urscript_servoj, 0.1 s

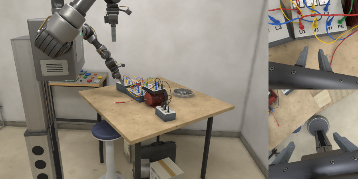R joints 139 -4 -87 109 -69 45 -147, 312 55 583, 0 0 -100, 0 -100 0, 110. L joints 62 88 -113 100 -12 -16 -85, 380 626 140, 47 9 -88, 8 -100 -6, 29. Torso joints 906. Base. Camera 303 -1135 709, 10 94 -34, 99 -10 0
servoj([2.4177, -0.0736, -1.5125, 1.8972, -1.2040, 0.7783, -2.5645]) # right
rq_move(0) # right
servoj([1.0904, 1.5395, -1.9747, 1.7438, -0.2057, -0.2843, -1.4749]) # left
rq_move(189) # left
set_torso([0.906])
set_base([0.000, 0.000, 0.0000])

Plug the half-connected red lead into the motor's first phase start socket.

servoj([2.4169, -0.0735, -1.5141, 1.8960, -1.2039, 0.7778, -2.5664]) # right
servoj([1.1458, 1.4954, -1.9227, 1.7686, -0.5051, -0.2952, -1.3965]) # left
set_base([0.000, 0.000, -0.0004])
